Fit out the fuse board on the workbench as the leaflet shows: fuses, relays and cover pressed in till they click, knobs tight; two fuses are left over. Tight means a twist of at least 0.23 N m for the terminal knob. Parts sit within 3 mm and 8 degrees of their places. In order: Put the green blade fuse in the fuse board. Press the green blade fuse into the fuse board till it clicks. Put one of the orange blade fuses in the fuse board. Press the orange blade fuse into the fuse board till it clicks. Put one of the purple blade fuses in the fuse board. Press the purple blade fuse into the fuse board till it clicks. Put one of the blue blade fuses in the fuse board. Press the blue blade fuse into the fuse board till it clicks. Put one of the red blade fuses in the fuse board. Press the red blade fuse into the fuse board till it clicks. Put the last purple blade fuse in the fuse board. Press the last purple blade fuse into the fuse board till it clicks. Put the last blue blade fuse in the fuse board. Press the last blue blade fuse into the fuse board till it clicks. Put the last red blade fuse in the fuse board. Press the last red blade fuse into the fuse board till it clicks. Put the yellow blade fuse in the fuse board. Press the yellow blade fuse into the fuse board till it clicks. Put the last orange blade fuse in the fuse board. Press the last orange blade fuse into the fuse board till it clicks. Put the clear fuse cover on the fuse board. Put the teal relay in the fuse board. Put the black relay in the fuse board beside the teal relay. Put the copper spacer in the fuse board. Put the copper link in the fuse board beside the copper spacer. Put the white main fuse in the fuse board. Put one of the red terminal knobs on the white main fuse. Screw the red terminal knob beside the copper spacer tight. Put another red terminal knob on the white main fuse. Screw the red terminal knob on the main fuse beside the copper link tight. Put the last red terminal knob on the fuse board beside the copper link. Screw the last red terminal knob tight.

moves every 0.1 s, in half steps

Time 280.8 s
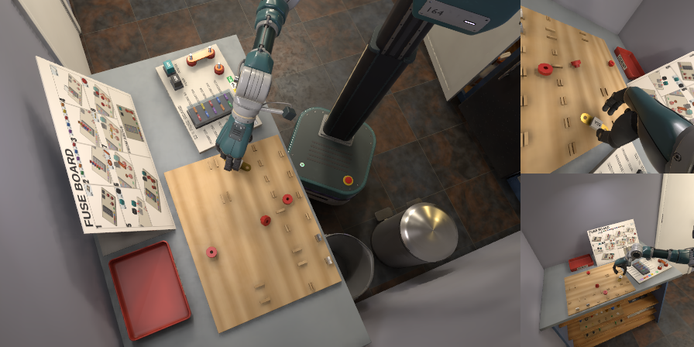C571 R506747344499600497460497408035t515522624i523572625m507571625r490540566l478539559e533705448

R503532502501506503500
R502516501
hold
hold
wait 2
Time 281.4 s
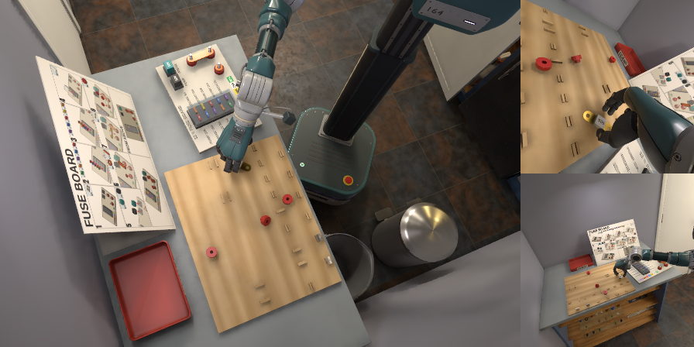C571 R506750344498600497459496409035t515522624i523572625m507571625r490540566l478539559e536706448

hold
hold
R503498502
R503498504
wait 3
R503508499500502500500
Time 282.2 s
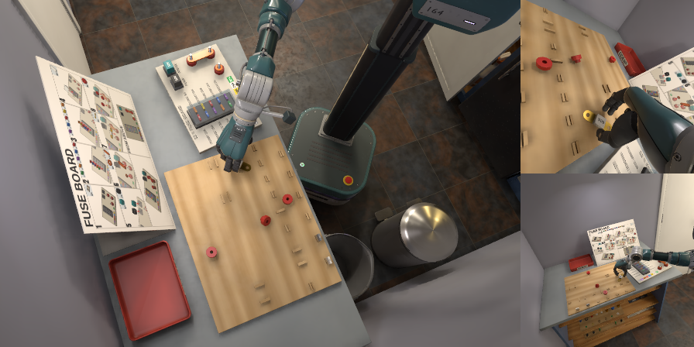C571 R506750345498600497459497409035t515522624i523572625m507571625r490540566l478539559e536706448

R501516498
R500516500498502499500
R500512500
R502508501500502500500
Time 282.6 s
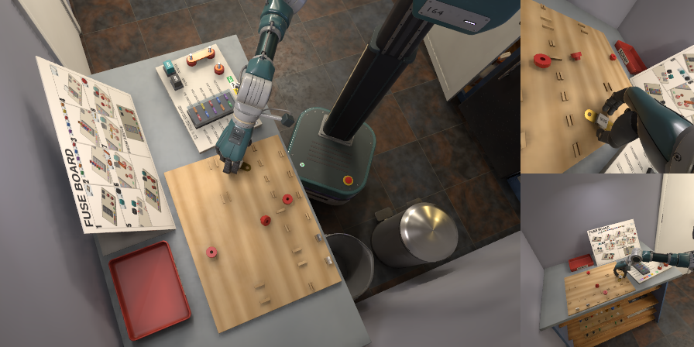C571 R505753345499600497458496410035t515522624i523572625m507571625r490540566l478539559e537707448

hold
hold
hold
Rt500505500i500497500m500495500
hold
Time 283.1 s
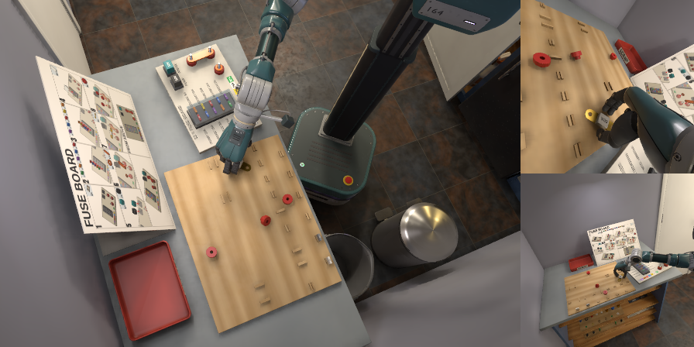C571 R505754344499600497457496410033t515523624i523571625m507570625r490540566l478539559e537707448

Rt500505500i500497501m500495500
Rt500504500i500497501m500495500
Rt500504500i500496500m500495500
Rt500504500i500494500m500495500
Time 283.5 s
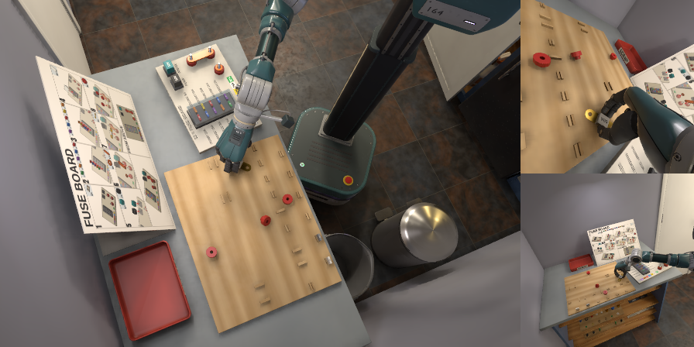C571 R505754344498600497457496410022t515528625i523567626m507564626r490540566l478539559e537707448

Rt500499500i500494500m500500499
Ri500495500
Rt500505499i500498499m500497499r500500499
Rt501514497i500497499m499493499r500500498l501500499
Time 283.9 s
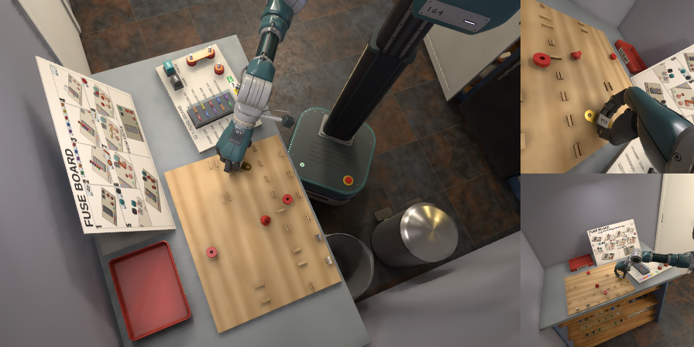C571 R505754344498600497457496410021t515527625i524562626m507563625r490540566l478539559e537707448

Rt502520495i499494498m499491498r500500497l501500497
Rt502520494i499492497m499491496r500500497
R503492502i499491497m500490496r500500497l501500497
R503478502r500500497
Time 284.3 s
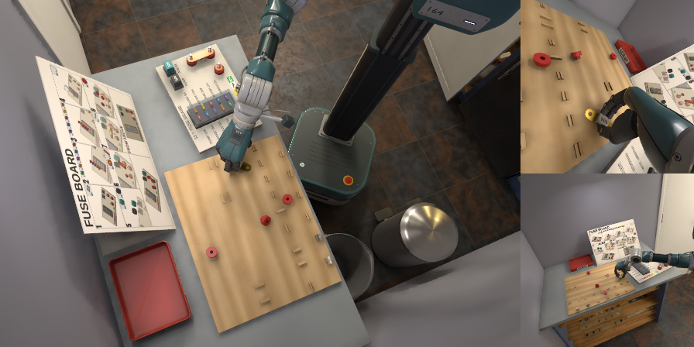C571 R506753345498600497457496410018t516530625i524563625m506562625r490540563l479539556e537707448

R501458503500504500500r500500497l500500498
R501442503500510500500r500500497l500500498
R497428517500514500500
R491424541500518500500r500501497l500501498
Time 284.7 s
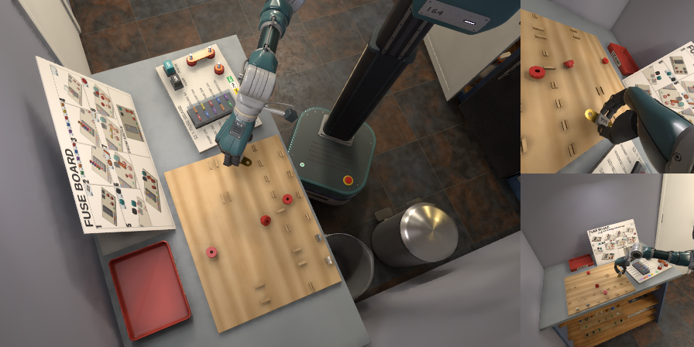C571 R505742346498600497452496413018t516530625i524563625m507562626r490540559l479539553e536706448

R484440569500522500500
R481468592500522500500
R477490606500522500500r499501499l500501499
R475498610502522501500
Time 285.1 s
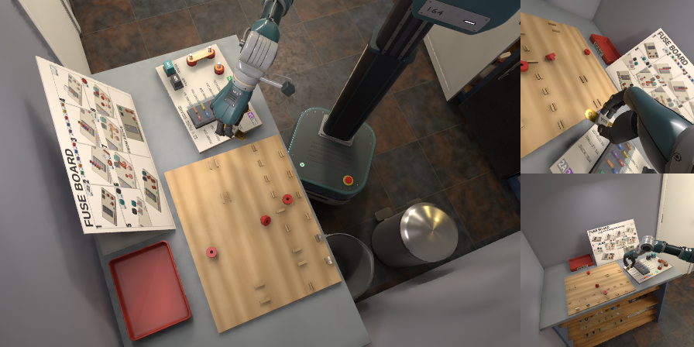C571 R501734363498600496439496421018t516530625i524563625m507562626r490541557l478541552e541702462

R474500607502522501500
R475502605500522500500r500502499l500501499
R475502605501522498500
R475502605503522499500
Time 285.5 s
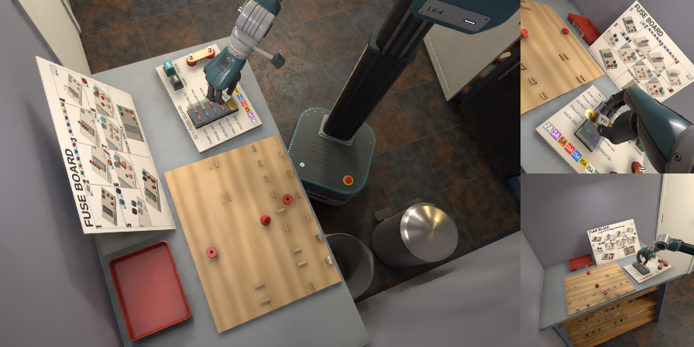C571 R495734386498600497427496432018t516530625i524563625m507562626r490543556l478542551e553697477

R475502605502522501500
R475502605502522501500
R478502597500520500500
R479502587500518500500e543484522
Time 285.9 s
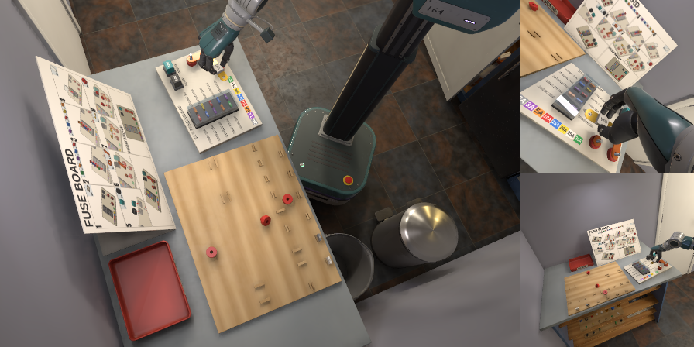C571 R489734409497600497417496444018t516530625i524563625m507562626r490543556l478542551e565690487

R481506572502516501500e544506504
R487512557502514501500e538514494
R492518535500510500500e524510493
R497522514m499489495e510506494
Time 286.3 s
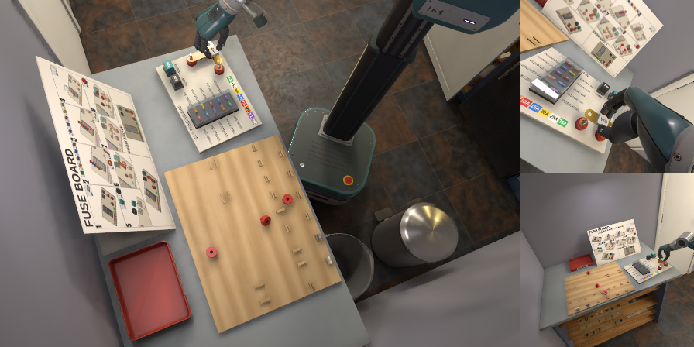C571 R486736422497600498412496453018t516530625i524563625m507562626r490543556l478542551e573692487

R501520503e501506494
hold
R502502497
hold
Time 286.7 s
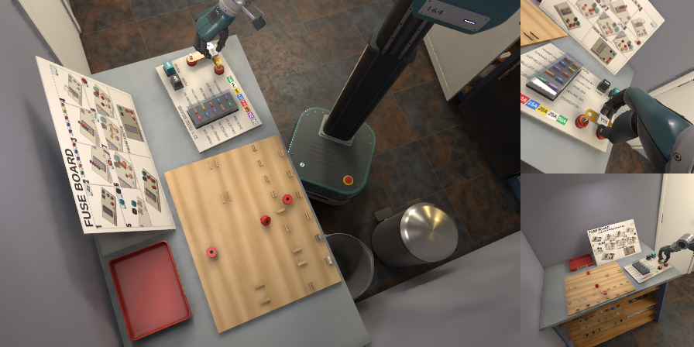C571 R486739422497600498412496453018t516530625i524563625m507562625r490543556l478542551e574692486

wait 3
R500500496
hold
hold
R502498497
hold
R501500498
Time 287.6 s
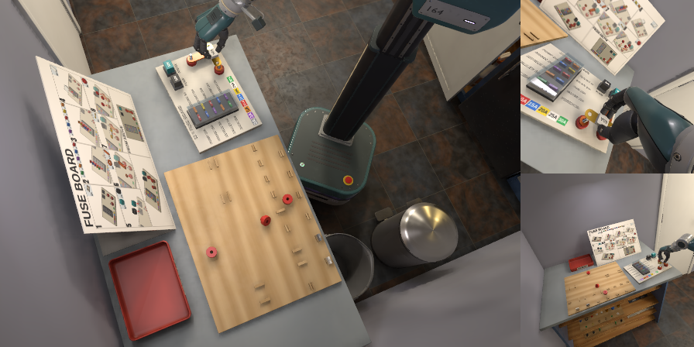C571 R486739422497600498412496453018t516530625i524563625m507562625r490543556l478542551e574693486

R503506502500496500500
R506512506500492500500
R507508504
R504502500
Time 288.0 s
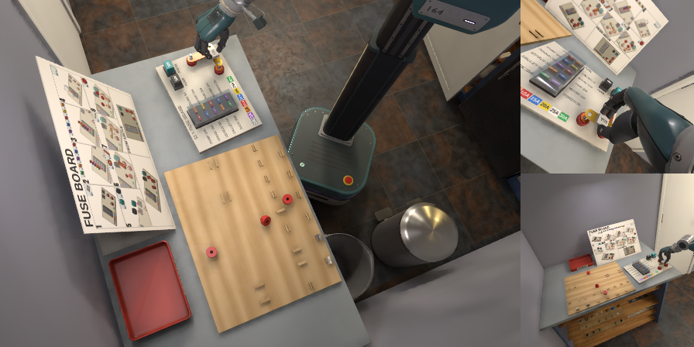C571 R486741423497600498413496450018t516530625i524563625m507562625r490543556l478542551e574691487

hold
R501500498
hold
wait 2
R501502498500498500500
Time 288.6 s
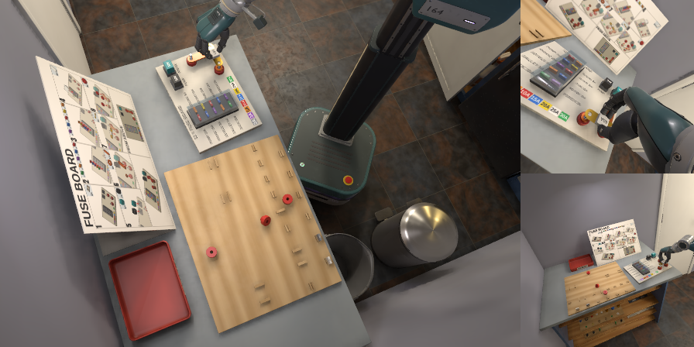C571 R486741423497600498413496450018t516530625i524563625m507562625r490543556l478542551e574691487

R501506498
R501508498502498501500
R502506497502498501500
R502504497500496500500
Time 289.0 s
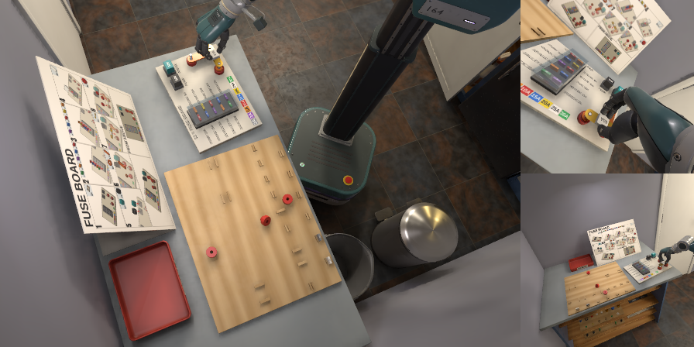C571 R486742423497600498414496449018t516530625i524563625m507562625r490543556l478542551e574691487

R502504497500494500500
R502504497500502500500
R502504497500510500500
R502504497500506500500
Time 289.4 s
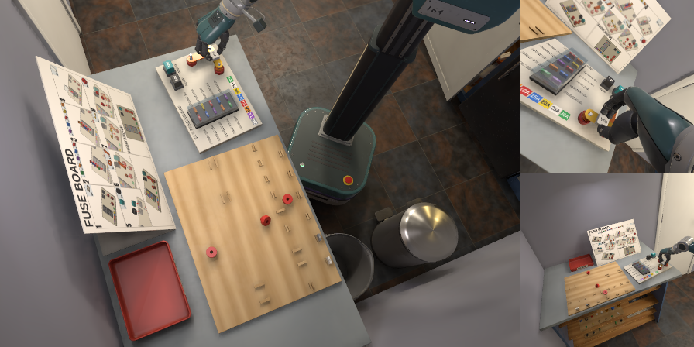C571 R486743423497600498413496451018t516529625i524562625m507562625r490543556l478542551e575692487

R502502497500498500500
R501502498500496500500
hold
hold
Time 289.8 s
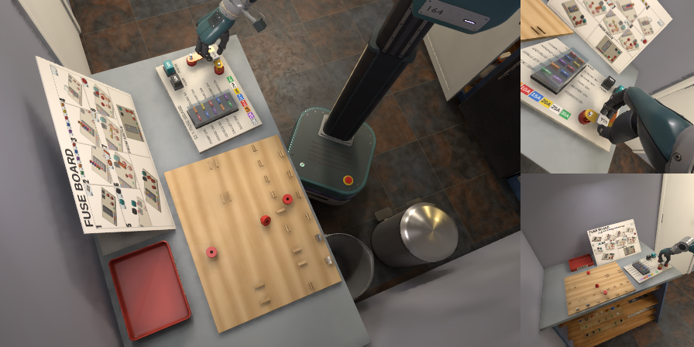C571 R486744423497600498414496449018t516529625i524562625m507562625r490543556l478542551e574692487

hold
R502504497
R502508497
R502510497
R502510497
